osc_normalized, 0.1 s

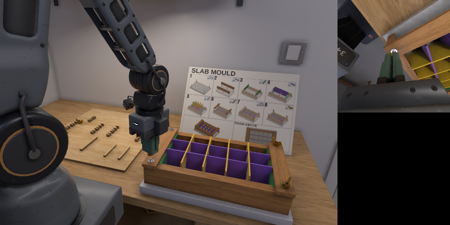R 312 -120 140, 0 0 -100, 93 -36 0, 3. Base. Camera -173 -314 463, 88 26 -39, 29 -96 1

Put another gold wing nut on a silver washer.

[-0.002, -0.006, -0.006, 0.000, 0.000, 0.000, 1.00, 0.000, 0.000, 0.000]
